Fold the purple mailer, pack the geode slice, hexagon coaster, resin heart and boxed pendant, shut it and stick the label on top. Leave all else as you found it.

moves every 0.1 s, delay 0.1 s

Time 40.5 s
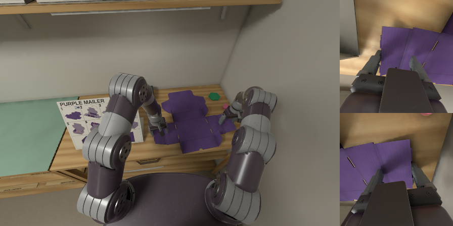C553 R593689375492600499598508519081e576588327 L482685352508600502598492520081e468566320 E500552

R495492498 L502498500
R494489498 L502496500
R492486497 L504494501
R490484497 L506492501
R488485497 L508490502
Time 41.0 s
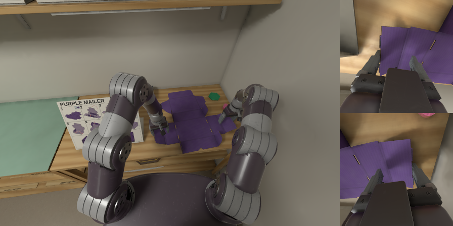C553 R592684375493600499598507519081e574584326 L483683353507600501598493520081e469565319 E500552

R486486496 L510490502
R485488496 L511490502
R486490497500500500491 L510491502500500500491
R491494497500500496500 L506495501499500503500
R496498498501500493478 L501499500499500506478
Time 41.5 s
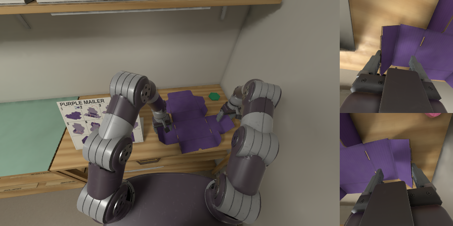C553 R585678374493600500598507519072e570577324 L489678354507600501598493520072e471563317 E500552

R498499499501500495500 L499499499499500505500
R499498499500500499476 L499498499500500502476
R500498499500500500500 L499498499
R500499499500500500474 L498499499500500500474
R500499499 L497500499
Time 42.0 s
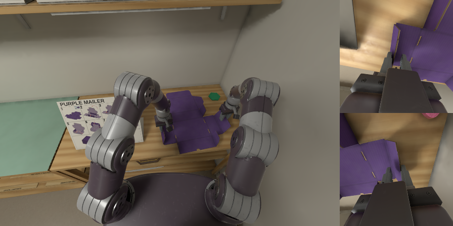C553 R585677374501600501598499519027e567575324 L489677354500600500598500521026e473563316 E500552

R501500499 L498499499
R501500499 L498499499
hold
hold
hold
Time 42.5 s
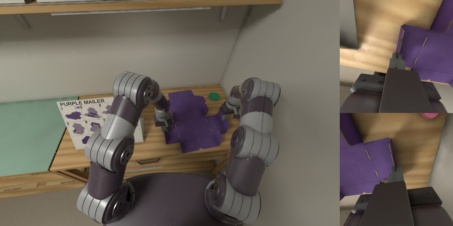C553 R586677374500600500598500519002e568575324 L488677354500600500598500520002e473563316 E500552

hold
hold
L498500499
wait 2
R498494498 L498494499
R495488497 L496488498
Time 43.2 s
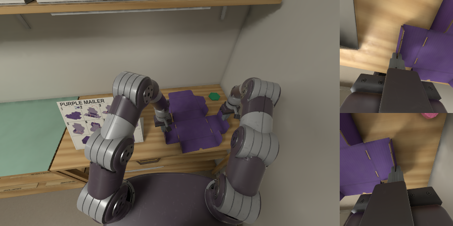C553 R586677374500600500598500519002e568575324 L488677354501600500598499520002e473563316 E500552

R491483495 L495484497500501500500
R487480492500501500500 L495481497
R480478489500502500500 L495479497500501500500
R473477487 L496477497500501500500
R467477485500502501500 L499477497500502499500
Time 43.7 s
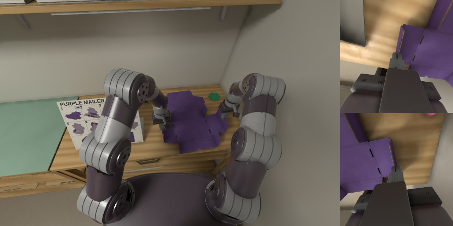C553 R580668371501600501598499518002e563567319 L486669353500600500598500519002e470557312 E500552

R462478483499502501500 L501479496500502499500
R459482483499502501500 L502482496500502499500
R458486483499502502500 L503486496500502499500
R460490483499502502500 L502490495500502499500
R466494485499502501500 L501493495500502499500
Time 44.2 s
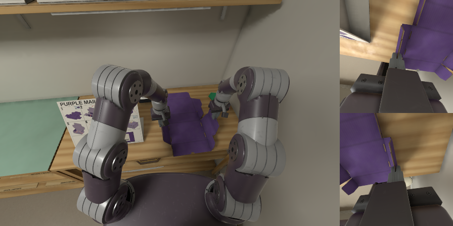C553 R561658362502600501599498514002e552555310 L486659351500600500599500515002e468552306 E500552

R475496490 L501496497
R484498494500501502500 L501498498
R492499496
R497499498500500501528 L501499499501500500528
R500499499
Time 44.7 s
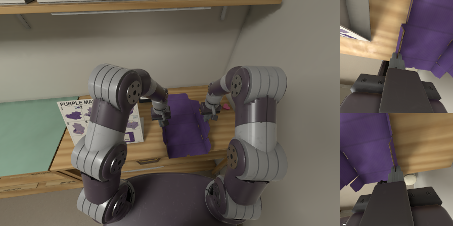C553 R549657358501600501599499512002e547552307 L486657350500600500599500513002e468550305 E500552

R501498499500500501534 L499499499500500499531
R502494500 L497495499
R502490500 L496490499
R501484499 L498484498
R500481499500500500490 L499481498500501500490
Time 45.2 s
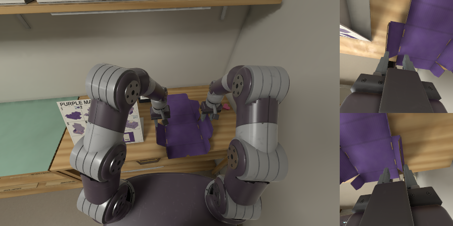C553 R550655358500600501599500512040e547551306 L486655350500600500599500513041e467549303 E500552

R497488499500496500500 L500488495500504500500
R493499498499492500500 L501498492500508500500
R489505498499487500500 L502504488500513500500
R486507498500483500500 L503506485500517500500
R485508497501482500500 L503506482500518500500
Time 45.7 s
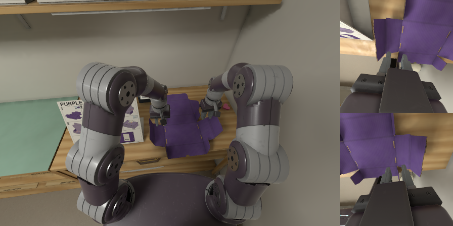C553 R547651358500600500597500524030e546549304 L486651347500600500600500501031e467546300 E500552

R485508496500482500500 L503505481500518500500
R485507497500481500500 L503505483500518500500
R485507498500481500500 L503506483499519500500
R485508498500482500500 L503506483499519500500
R485508497501482501500 L503505483500518499500
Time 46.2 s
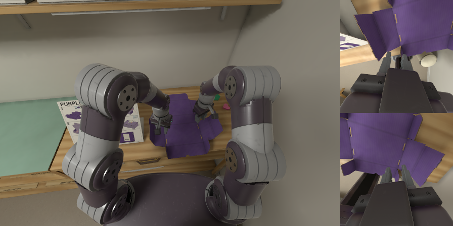C553 R539656357501600500583500556030e542551306 L488655338500600500594500466031e468545296 E500552

R485507497501482501500 L503505482500518499500
R485507497500481500500 L503506482500518500540
R486509497500481500500 L503506485500519500540
R487511498500482501500 L502506487499519500540
R487514498500482501500 L502507491499518500517
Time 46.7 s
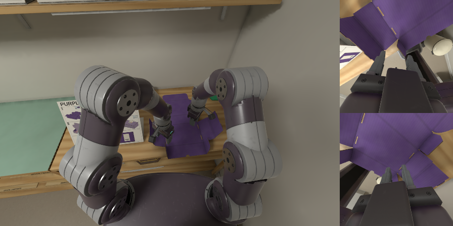C553 R531661356500600500558499582030e538553308 L490658329500600500576500435071e470545294 E500552

R488516498500481500500 L502507493500518500500
R489516497500482500500 L501507494500518499500
R488516497501482500500 L501507493500518499500
R488517497501481501500 L501507494500519500500
R489516497500481501500 L502507494500519500500
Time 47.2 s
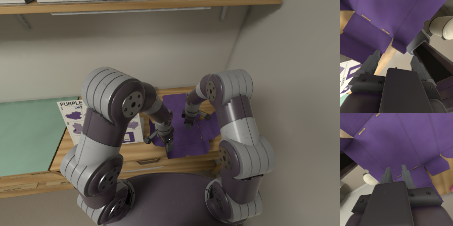C553 R524670355500600500526500597030e533558312 L491663325500600500549499413088e472546294 E500552

R489516498500482500500 L502507495500518500500
R489516498500483500500 L501507494500517500500
R491513498500486500500 L501506495500514499500
R493508498501490500500 L501504496500510499500
R496504499501494501500 L500501497500506500500
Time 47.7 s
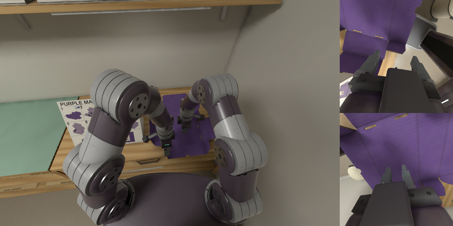C553 R519679354500600500493500600030e529564316 L492667323500600500518499402088e474548295 E500552

hold
hold
hold
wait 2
L501499500
hold
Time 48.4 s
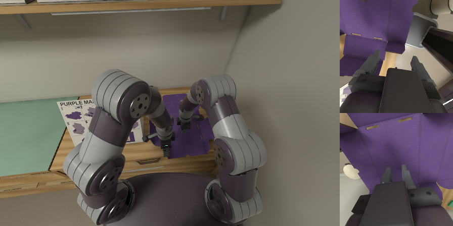C553 R518680354499600500488499599030e529565317 L492667322500600499513499401088e474548296 E500552

hold
hold
R504514500500500499500 L503516500
R507527501 L506531502501500500500
R505527502 L505534503
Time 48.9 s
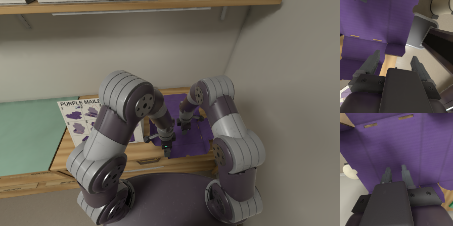C553 R519684355500600500488500599030e529567318 L494672323500600499513499401088e476550298 E500552

R502519500500501500500 L502529502
R500512498 L499518502
R499499499500500500500 L499497498500500500500
hold
L500496498
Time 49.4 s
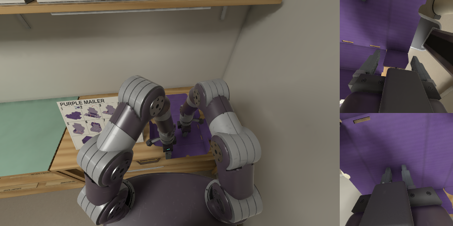C553 R520690355500600500488500599030e528572321 L494680323500600500513500401088e481558304 E500552

hold
hold
R500502499 L500503499
R500504499501500500500 L499506500501500500500
R500505499 L499506502
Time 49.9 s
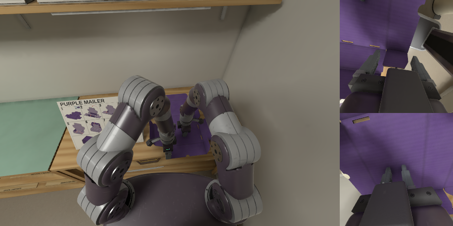C553 R520690355500600500488500599030e528573322 L494681324500600500513500401088e481558304 E500552

R500506499 L499505505
L499503507
L499500507
L499496506
L500493506
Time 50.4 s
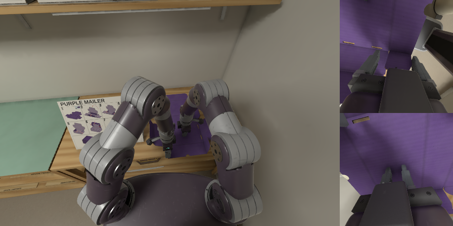C553 R520690356500600501488499599030e528573322 L494683327500600500513500401089e481561307 E500552

L500492508
L499491510
L499489511
L499488513
L499488514
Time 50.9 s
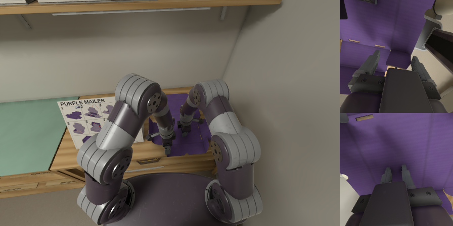C553 R520690356500600501488499599030e529573322 L493678330500600500513500401089e479558307 E500552

L499489515
L499490517
L498492517
L498494516
L498495517
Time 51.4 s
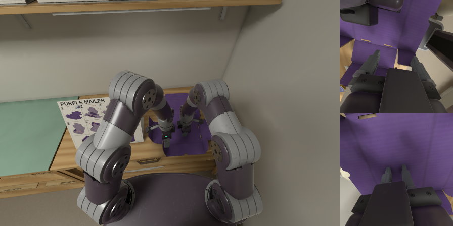C553 R520690356500600501488499599030e529573322 L493673338500600500513500401088e476556307 E500552

L498497517
L497499517
L498500518
L498501518
L498502516
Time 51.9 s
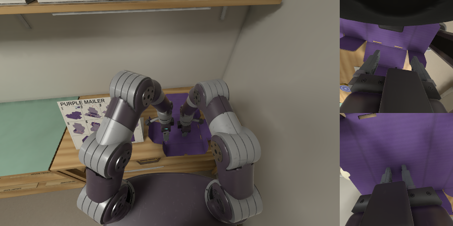C553 R520690356500600501488499599030e529573322 L491672348500600500513500401088e475559311 E500552

R501504498500499500505 L498503513
R501498497 L499502508
R501488494
R501471491500500500500
R501459488
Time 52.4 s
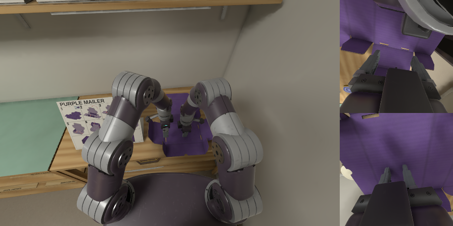C553 R520686353500600500488500599035e529571319 L491674352499600500513500401088e474561313 E500552

R501457484 L500499498500500499500
R502461481
R503474473
R504489467
R503507470
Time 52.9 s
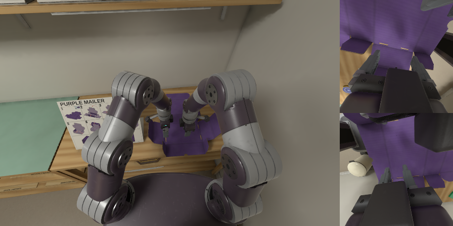C553 R521668343500600501488499599035e532554306 L491674353500600500513500401088e474561314 E500552

R502522479
R501534489
R500537496
R500530499
R500520499500500500490
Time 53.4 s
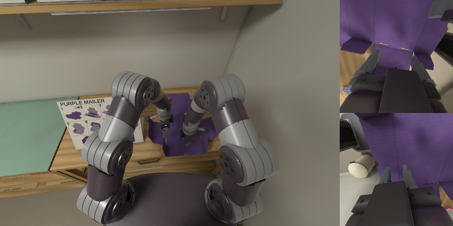C553 R522683335500600500488500599035e530560310 L491674353500600500513500401088e474561314 E500552

R500513499
R500509500501500500495
R500505500
hold
R499500499
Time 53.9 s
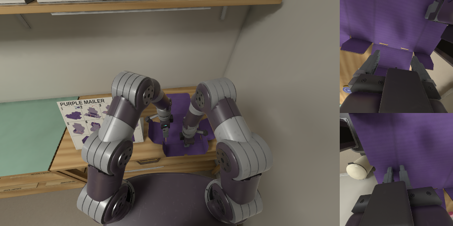C553 R522689336500600500488500599020e529566314 L491674353500600500513500401088e474561314 E500552

R499500499500500500480
hold
hold
R500502500
R500505499
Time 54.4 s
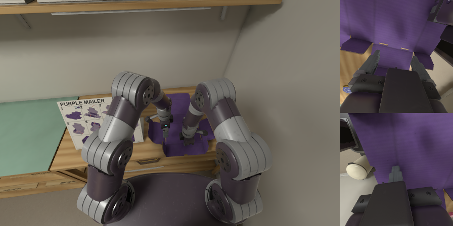C553 R522690336500600500488500599000e528566314 L491674353500600500513500401088e474561314 E500552

R500504499
hold
hold
R500497499 L500491497
R500491501500501500500 L500483493
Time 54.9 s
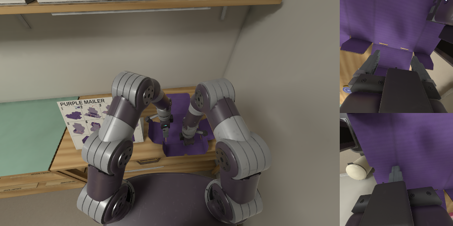C553 R522690336500600500488500599000e528567315 L491673352500600500513500401088e474561314 E500552

R496489509500503500500 L499483479500502500500
R493492519500505500540 L499488464500503500500
R494495528500504500500 L499494455500503501500
R496497532500502500540 L499498453500503501500
R498499531501501500540 L500500460
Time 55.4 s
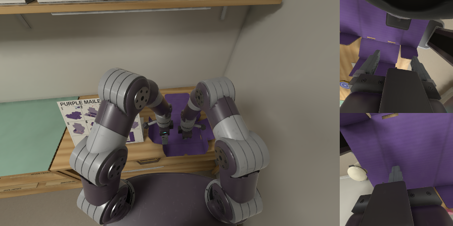C553 R520686346500600500493500600000e529566316 L491667336500600501509501400088e473552304 E500552

R498501527501500500540 L500500471499502500500
R499502518501500500540 L499500484
R499503509501500500540
R499501503501500500540 L500500498
hold
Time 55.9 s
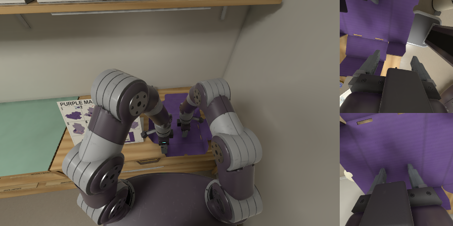C553 R519688356500600500494500600075e529571321 L490667326500600501507501400088e473549297 E500552

hold
L500499499
hold
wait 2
R501500499
hold
